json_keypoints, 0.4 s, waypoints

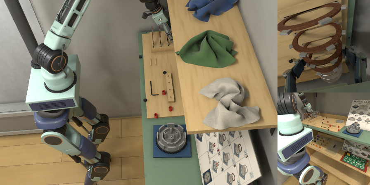R 591 336 933, 43 -2 -90, 4 100 0, 109. Base. Camera 412 -1011 2109, -2 63 -77, 99 -8 -9
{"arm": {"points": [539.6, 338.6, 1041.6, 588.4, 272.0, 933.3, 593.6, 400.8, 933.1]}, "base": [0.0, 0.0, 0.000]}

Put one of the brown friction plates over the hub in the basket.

{"arm": {"points": [538.9, 338.5, 1060.5, 588.2, 274.4, 952.5, 593.2, 397.6, 952.0]}}
